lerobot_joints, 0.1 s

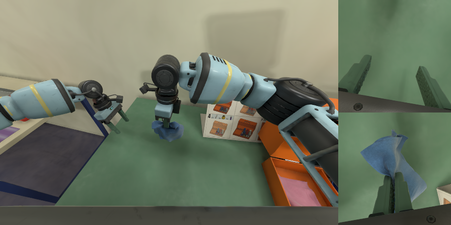R joints 108 12 -81 95 91 -98 6, 435 9 212, 0 1 -100, 97 -23 0, 4. L joints 106 49 -99 90 -70 72 111, 506 234 115, -10 -35 -93, -97 26 1, 70. Torso joints 476. Base. Head 0 44. Camera 148 0 550, 72 0 -70, 0 -100 0
{"right_j1.pos": 107.5, "right_j2.pos": 11.8, "right_j3.pos": -81.2, "right_j4.pos": 94.9, "right_j5.pos": 91.0, "right_j6.pos": -98.0, "right_j7.pos": 6.5, "right_grip.pos": 4, "left_j1.pos": 106.4, "left_j2.pos": 48.9, "left_j3.pos": -98.7, "left_j4.pos": 89.7, "left_j5.pos": -69.9, "left_j6.pos": 72.4, "left_j7.pos": 111.3, "left_grip.pos": 63, "t1.pos": 475.5, "forward.pos": 0.0, "left.pos": 0.0, "turn_left.pos": 0.0, "pan.pos": 0.1, "tilt.pos": 44.0}

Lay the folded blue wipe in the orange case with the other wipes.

{"right_j1.pos": 108.2, "right_j2.pos": 12.6, "right_j3.pos": -80.6, "right_j4.pos": 95.9, "right_j5.pos": 91.9, "right_j6.pos": -99.1, "right_j7.pos": 6.9, "right_grip.pos": 5, "left_j1.pos": 106.4, "left_j2.pos": 48.9, "left_j3.pos": -98.7, "left_j4.pos": 89.7, "left_j5.pos": -70.0, "left_j6.pos": 72.4, "left_j7.pos": 111.3, "left_grip.pos": 63, "t1.pos": 475.5, "forward.pos": 0.0, "left.pos": 0.0, "turn_left.pos": 0.0, "pan.pos": 0.1, "tilt.pos": 44.1}
